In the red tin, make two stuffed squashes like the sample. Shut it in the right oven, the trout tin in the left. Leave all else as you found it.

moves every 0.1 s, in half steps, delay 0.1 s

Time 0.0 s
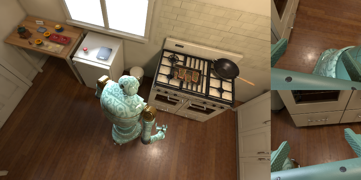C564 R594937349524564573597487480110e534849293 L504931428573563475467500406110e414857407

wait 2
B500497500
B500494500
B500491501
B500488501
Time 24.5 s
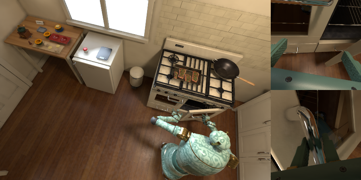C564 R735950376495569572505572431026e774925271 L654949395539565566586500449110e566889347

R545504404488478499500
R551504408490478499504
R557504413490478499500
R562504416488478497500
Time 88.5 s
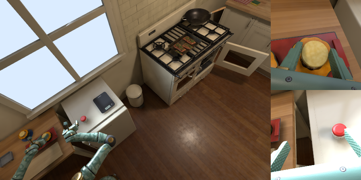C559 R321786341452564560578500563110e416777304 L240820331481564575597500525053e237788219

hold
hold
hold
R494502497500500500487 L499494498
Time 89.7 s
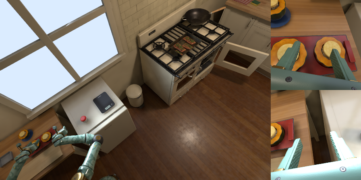C559 R288799337453565560579500561057e380793309 L227806312469564571592500540061e223786205

R409536486503500501500 L427508427498476501500
R410534485500502500487 L430516427499476498497
R409534486 L430520427499476498500
R414532488501502502500 L436518433500478500497
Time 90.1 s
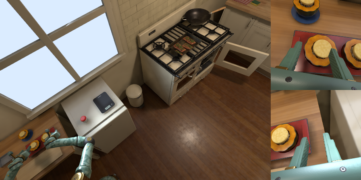C559 R268807334454565561580500561030e361796305 L212809296458564564583500556055e217788193

R447520492 L459510457498486501500
L486504485498494501497
hold
L503498501500500500497
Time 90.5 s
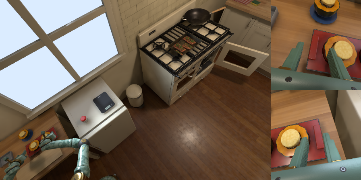C559 R261810333454564561580500560030e355797303 L206810291453564561579500561049e215789189

hold
L499498498500500500497
hold
L502500499500500500497
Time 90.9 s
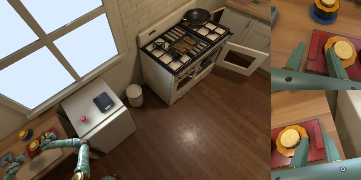C559 R261810333454564561580500560030e355797303 L206810291453564561579500561043e215789188

L502500499
L502498499500500500497
hold
L500498500500500500497
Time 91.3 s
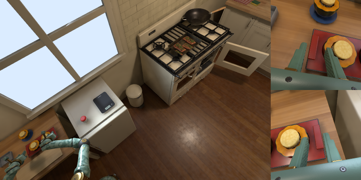C559 R261810333454564561580500560030e355797304 L206810291453564561579500561037e215789188

hold
R496514509 L494516506500500500495
R486544524 L483546519
R481562532 L477562527
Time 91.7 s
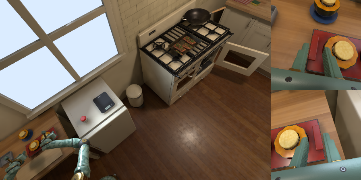C559 R259814335454564561580500560030e355797303 L204815293453564561579500561029e216790189

R480558533 L478556526
R482546524 L483544522
R485532518 L486532520
R489524513500498500497 L489522513501500502497
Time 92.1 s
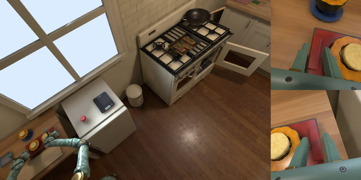C559 R255825341454564561580500560030e352798302 L200825299453565560579500561029e219793193

R492516507 L498514508501500502497
R496508500 L502510503
R499510498 L501504502
hold
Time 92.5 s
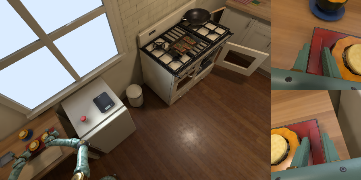C559 R254827342453564561579500561027e351799301 L200828300453564561579500561026e220794194

hold
R502496499500500500473 L501496497500500500474
hold
L499498498
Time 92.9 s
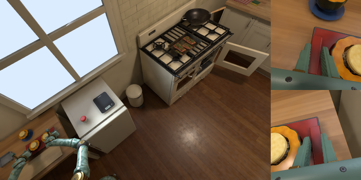C559 R254828342453565560579500561021e351799301 L200828300453564561579500561021e220794194

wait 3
R503468501 L499470498
R503440498 L501442497500500500500
R509424492 L507424489
R520428479 L519430477
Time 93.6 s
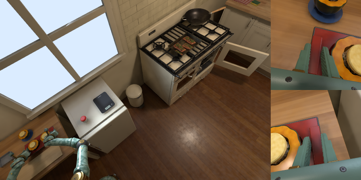C559 R254821342454565560579500561021e351796303 L200821300454565561579500561021e218790194

R537446464 L537446460
R551468449501498502500 L553468444500498500500
R561482441 L562482436
R562486439501498502500e546526496 L564486435
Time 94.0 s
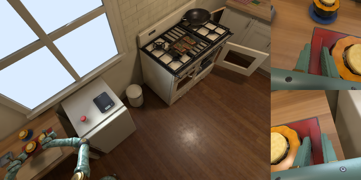C559 R262812333453565560579500561021e359798304 L209812290453565560579500562021e216791188

R562490439 L564490435500498500500
R560490440502498499500 L564490435
R561490437502498499500 L564490435
R556490442 L560490440501500502500
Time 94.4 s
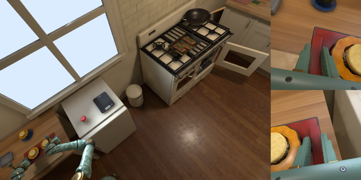C559 R275811320452565560578500562021e368803303 L222811276452565559578500563021e215794182

R534492464500498500500 L538492462
R514494487
R502496499 L502496499
hold
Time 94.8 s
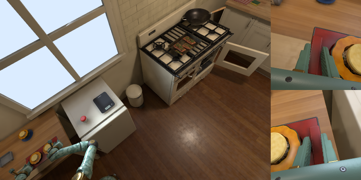C559 R281810314452565559578500563021e370804302 L228810270451565559577500563021e215795180

hold
hold
R502496496 L502496496
L504496495
